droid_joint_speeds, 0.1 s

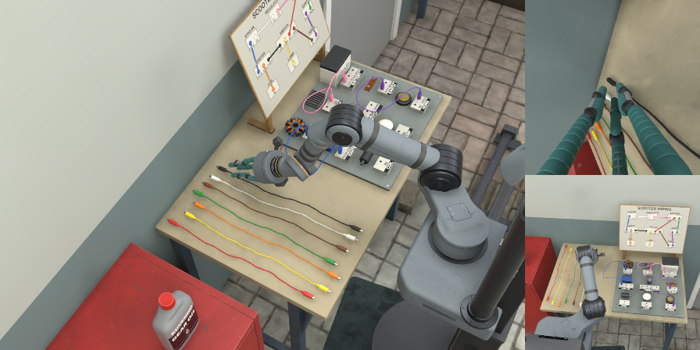R joints 46 -64 58 101 35 -40 -150, 769 10 32, 81 2 -58, -27 -87 -40, 24. Torso joints 770. Base. Camera 2 911 1653, 34 -46 -82, -85 -52 -6

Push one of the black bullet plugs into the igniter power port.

[-0.14, 0.23, 0.10, -0.25, -0.09, 0.18, -0.10, 0.82, 0.000, 0.000, 0.000, 0.00]
